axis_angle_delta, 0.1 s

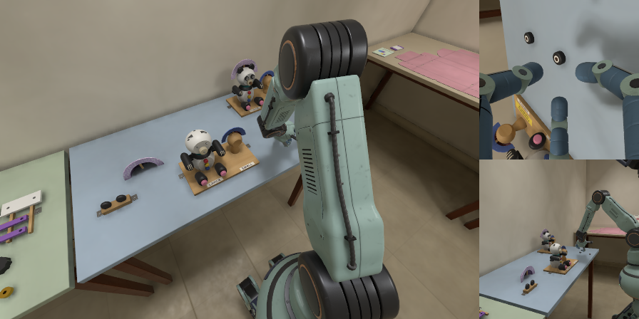R 451 -343 73, 20 -70 -68, 34 70 -63, 36, tips 0 -26 146, 22 13 146, -22 13 146. Base. Head -31 52. Camera 37 171 675, 53 -32 -79, -51 -86 0

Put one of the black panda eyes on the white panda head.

position: 0.2 -5.0 -1.1; rotation: -0.38 0.85 0.36 11.1; thumb: 0.0 0.0 0.0; index: 0.0 0.0 0.0; middle: 0.0 0.0 0.0
base: 0.0 0.0 0.0
head: 0.1 0.0
